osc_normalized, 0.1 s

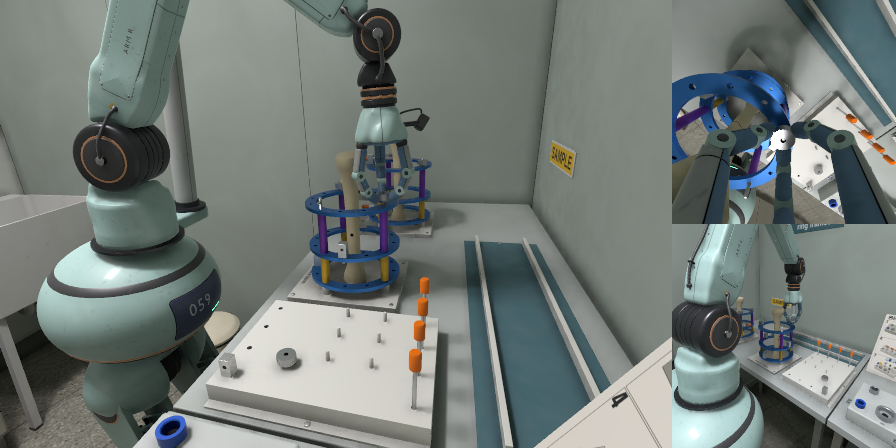R 448 96 180, 3 0 -100, 24 -97 1, 21, tips 0 -20 146, 16 8 146, -16 8 146. Base. Camera 560 -535 349, -29 90 -33, 96 29 -6

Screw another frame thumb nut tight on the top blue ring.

[0.000, 0.000, -0.007, 0.000, 0.000, 0.000, 0.91, 0.000, 0.000, 0.000, 0.000, 0.000, 0.000, 0.000, 0.000, 0.000, 0.000, 0.000, 0.000]
